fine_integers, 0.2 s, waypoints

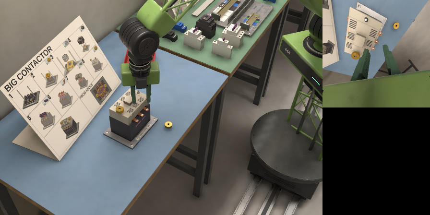R 911 164 153, 0 0 -100, -97 23 0, 35. Base. Camera 1154 1017 1024, -24 -66 -71, -94 34 1
91062,16421,15284,-19474,24603,-25,3470,0,0,0

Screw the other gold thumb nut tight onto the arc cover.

87800,16566,13854,-23230,21083,-19,3470,-5,-11,3
